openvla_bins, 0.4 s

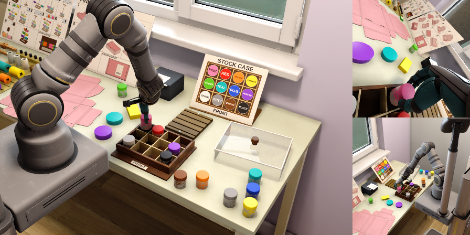R -105 -4 1396, 2 81 59, -19 -57 80, 33, tips 13 15 104, 18 60 105, 4 60 105. Base. Camera 894, 2 -81 -58

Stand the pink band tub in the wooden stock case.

127 144 139 126 128 127 57 128 128 128 128 128 128 128 128 128 128 128 128
